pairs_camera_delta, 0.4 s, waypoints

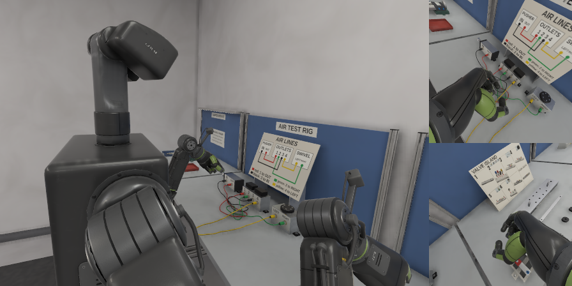R 314 246 449, 27 53 81, 80 34 -49, 12, tips 17 28 107, 17 66 108, 6 43 74, -10 40 66, -22 39 60. L 44 132 983, 70 71 -6, -6 -2 -100, 12, tips 17 -28 107, 17 -66 108, 7 -44 74, -10 -40 66, -22 -39 60. Base. Camera 535, 4 -98 -18

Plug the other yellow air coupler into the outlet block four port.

done
